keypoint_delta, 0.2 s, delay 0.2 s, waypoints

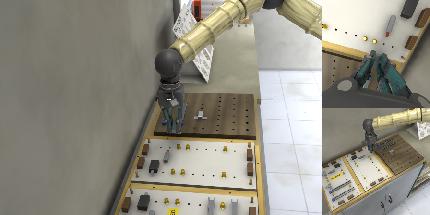R -14 678 995, 1 100 0, -98 1 19, 14. Base. Camera 777, -4 52 85, 100 9 0

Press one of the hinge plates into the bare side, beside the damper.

R469520474485501502513500497 B500500500
